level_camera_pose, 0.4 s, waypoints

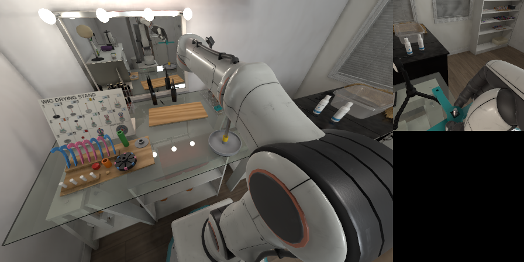R 171 311 532, 22 85 48, 91 -1 -41, 13, tips 22 42 176, 22 91 178, 10 64 89, -14 61 79, -31 59 72. Base. Camera 632, 0 69 72, 100 0 0
R543578383522585548591499459013t500500500i500500500m500500500r500500500l500500500 B500500500

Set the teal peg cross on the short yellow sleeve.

R542615383522585548591500460000t504530490i505471489l501499500
